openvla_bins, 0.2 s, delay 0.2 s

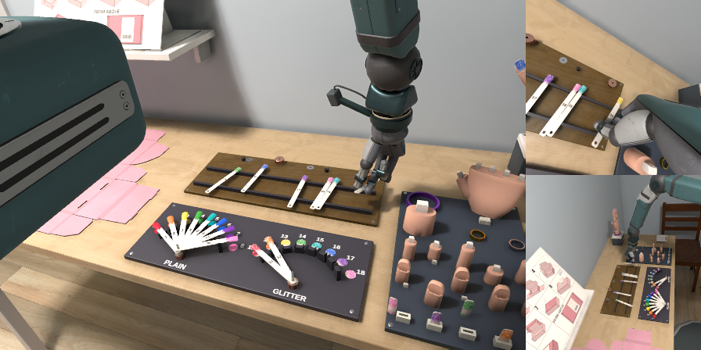R 201 29 667, -25 95 20, 63 0 77, 0, tips 43 47 119, 21 45 120, 5 40 63. Base. Camera 1273, -9 -82 -56

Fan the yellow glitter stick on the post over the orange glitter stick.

127 138 137 129 123 121 0 128 128 128 128 128 128 128 128 128 128 128 128
